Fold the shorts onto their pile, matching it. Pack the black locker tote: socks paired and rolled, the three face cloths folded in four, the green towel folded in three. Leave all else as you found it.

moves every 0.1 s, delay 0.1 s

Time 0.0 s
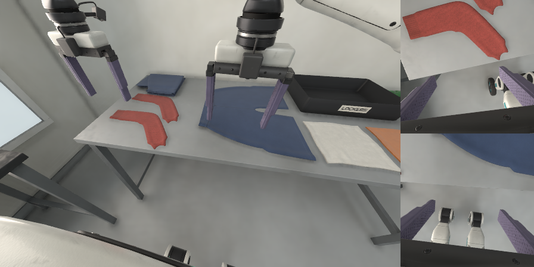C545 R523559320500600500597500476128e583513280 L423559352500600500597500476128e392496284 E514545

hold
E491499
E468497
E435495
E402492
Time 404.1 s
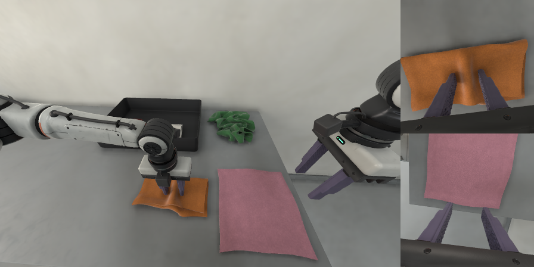C543 R570586293500600500505500600059e630532251 L477618301500600500600500495044e403538299 E506543

hold
L500502500500500500493
hold
hold
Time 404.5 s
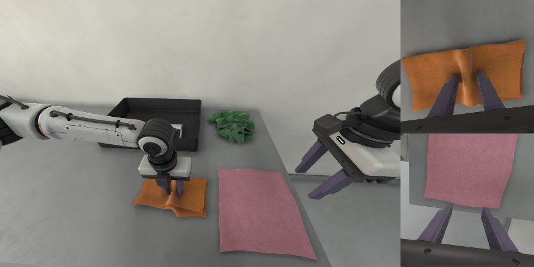C543 R570586293500600500505500600059e630532251 L477618301500600500600500495037e403538299 E506543

hold
L499502500500500500495
hold
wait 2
L500502500500500500493
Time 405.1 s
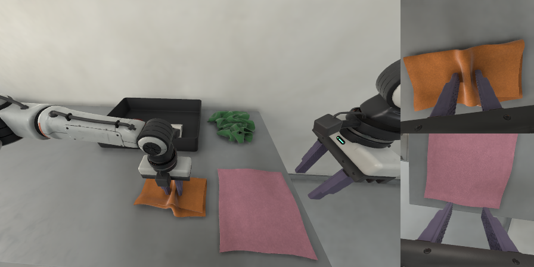C543 R570586293500600500505500600059e630532251 L477618301500600500600500495033e403538299 E506543

hold
hold
hold
L499502500499500500494
hold
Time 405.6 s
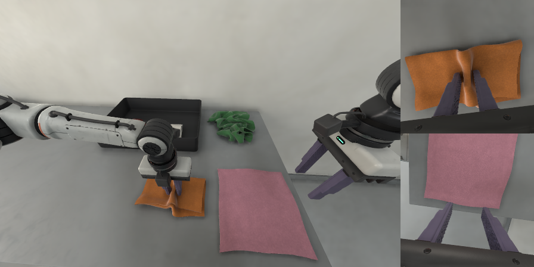C543 R570586293500600500505500600059e630532251 L477618301500600501600500494020e403538299 E506543

hold
hold
L499502500500500500493
hold
hold
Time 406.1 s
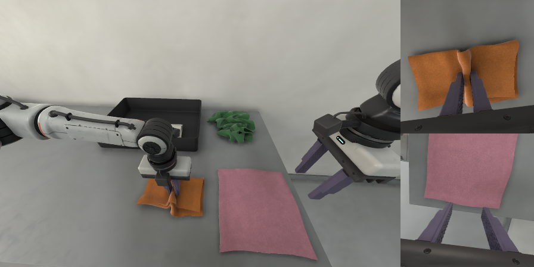C543 R570586293500600500505500600059e630532251 L477618301501600500600499495015e402538299 E506543

hold
L500502500500500501493
L500502500500500501493
L499502500500500500495
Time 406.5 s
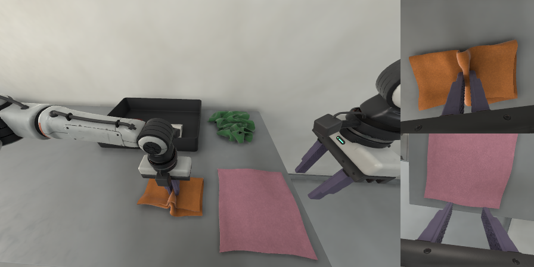C543 R570586293500600500505500600059e630532251 L477618301500600500600500494011e403538299 E506543

L499502500500500500495
L499502500500500500495
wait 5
L500501500
L500499500
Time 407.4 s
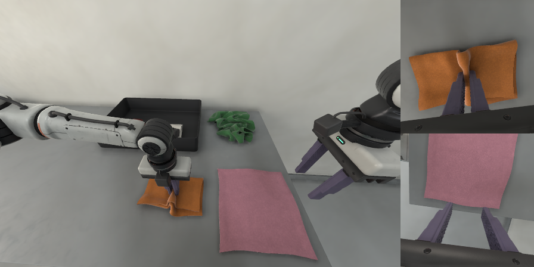C543 R570586293500600500505500600059e630532251 L477618301500600500600500495010e403538299 E506543

L499496500
L499492500
L500489500
L500487500
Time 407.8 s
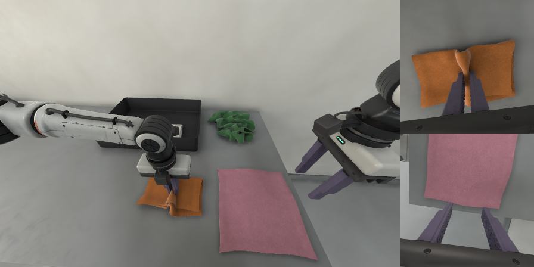C543 R570586293500600500505500600059e630532251 L477615301500600500600500495010e402537299 E506543

L500486500
L500485500e499489499
L500484500
L500482501
